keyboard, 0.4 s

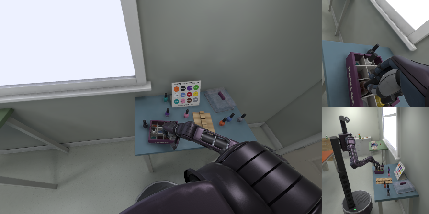R 34 638 290, -5 100 1, -67 -4 74, 9, tips 13 29 104, 20 50 105, 6 51 105, -8 36 47, -19 35 43. Base. Camera 718, 0 80 60, 100 0 0

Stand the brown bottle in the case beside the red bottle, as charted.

> f3 w1 x9 thumb -1 -7 3 index 0 1 1 middle 0 5 2
